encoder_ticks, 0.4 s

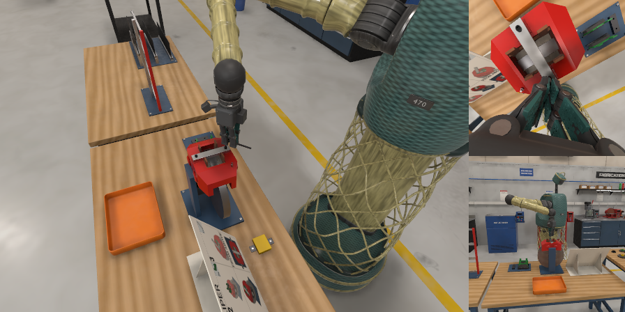R joints 129 75 39 128 90 75 120, 540 -398 365, -1 0 -100, -95 -31 1, 4. Torso joints 802. Base. Camera 986 34 944, -51 -47 -72, -68 73 1
3516,2907,2496,3504,3068,2901,3415,4,802,0,0,2048

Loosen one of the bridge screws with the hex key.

3516,2908,2494,3506,3065,2899,3354,0,802,0,0,2048
